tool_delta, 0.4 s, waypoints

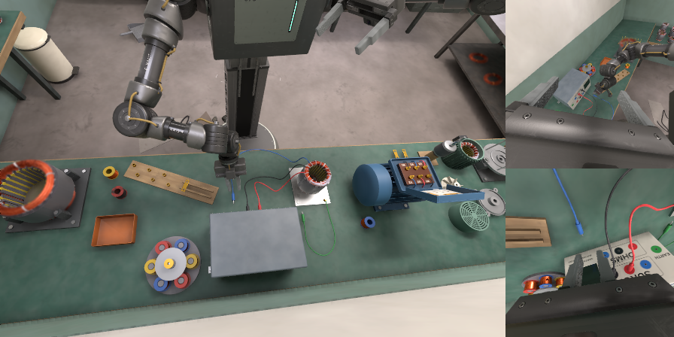R 2 837 292, 16 87 -47, 99 -13 11, 26. L 222 321 469, -65 50 -57, -49 29 82, 110. Base. Camera 946, 8 91 41, 100 -9 0

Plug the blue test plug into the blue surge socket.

R531490537513501493500 L501500500
